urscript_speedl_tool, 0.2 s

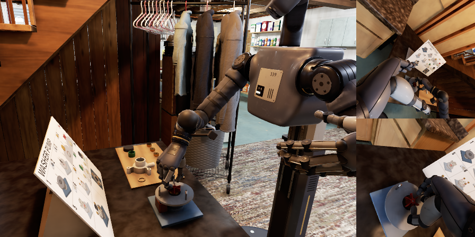R 0 426 650, 0 100 -1, -52 -1 -85, 17, tips 17 24 107, 17 69 108, 7 43 74, -10 41 66, -21 39 59. L 236 138 398, -50 11 86, 76 -41 50, 96, tips 15 12 123, 21 -106 124, 4 -106 125, -13 -107 122, -28 -104 102. Base. Camera 1281, 1 29 96, 100 -3 0

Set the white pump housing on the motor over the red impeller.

speedl(in_tool([0.000, 0.001, -0.095, 0.00, 0.00, 0.00]), a=5) # right
rq_move(208) # right
set_thumb([0.000, 0.000, 0.000]) # right
set_index([0.000, 0.000, 0.000]) # right
set_middle([0.000, 0.000, 0.000]) # right
set_ring([0.000, 0.000, 0.000]) # right
set_little([0.000, 0.000, 0.000]) # right
speedl(in_tool([0.000, 0.000, 0.000, 0.00, 0.00, 0.00]), a=5) # left
rq_move(0) # left
set_thumb([0.000, 0.000, 0.000]) # left
set_index([0.000, 0.000, 0.000]) # left
set_middle([0.000, 0.000, 0.000]) # left
set_ring([0.000, 0.000, 0.000]) # left
set_little([0.000, 0.000, 0.000]) # left
set_base([0.000, 0.000, 0.00])
